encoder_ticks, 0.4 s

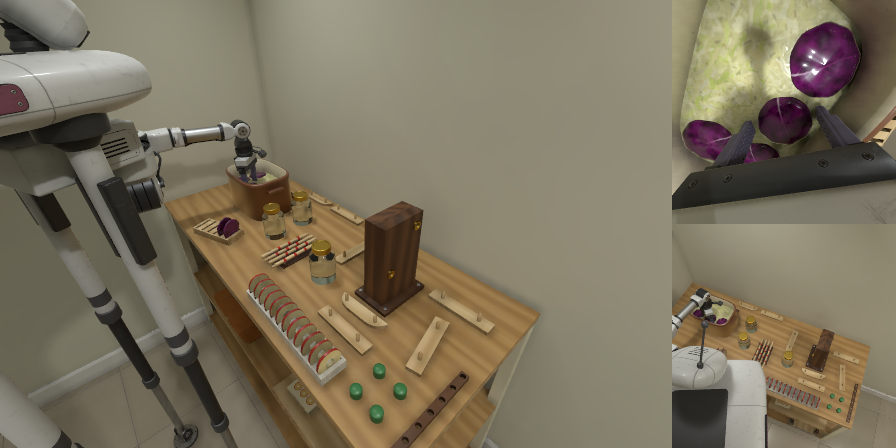R joints -61 93 93 93 87 87 39, 770 134 923, 0 0 -100, -94 -33 0, 85. Torso joints 666. Base. Camera -151 -748 1456, 75 40 -53, 44 -90 -4
1359,3104,3103,3104,3039,3040,2488,85,666,0,0,2048

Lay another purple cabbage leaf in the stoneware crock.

1343,3163,3050,3139,2989,3087,2477,85,666,0,0,2048
